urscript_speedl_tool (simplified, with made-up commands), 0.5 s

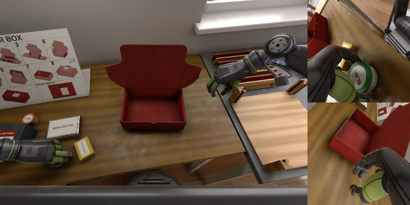R 251 464 344, 0 100 -1, -100 0 3, 21, tips 15 28 124, 24 64 125, 7 65 125, -10 40 66, -21 39 60. L -368 588 131, 1 98 18, -100 1 0, 67, tips 15 -5 124, 24 -85 125, 6 -90 125, -10 -41 66, -21 -39 59. Base. Head 0 57. Camera 1408, 0 84 54, 100 0 0

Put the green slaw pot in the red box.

right: speedl(in_tool([0.000, 0.000, 0.000, 0.00, 0.00, 0.00]), a=5)
right: rq_move(199)
right: set_thumb([0.000, 0.000, 0.000])
right: set_index([0.000, 0.000, 0.000])
right: set_middle([0.000, 0.000, 0.000])
right: set_ring([0.000, 0.000, 0.000])
right: set_little([0.000, 0.000, 0.000])
left: speedl(in_tool([0.000, 0.000, 0.001, 0.00, 0.00, 0.00]), a=5)
left: rq_move(103)
left: set_thumb([0.000, -0.002, 0.002])
left: set_index([0.000, 0.003, 0.002])
left: set_middle([0.000, 0.015, 0.000])
left: set_ring([0.000, 0.000, 0.000])
left: set_little([0.000, 0.000, 0.000])
set_base([0.000, 0.000, 0.000])
set_head([0.00, 0.00])
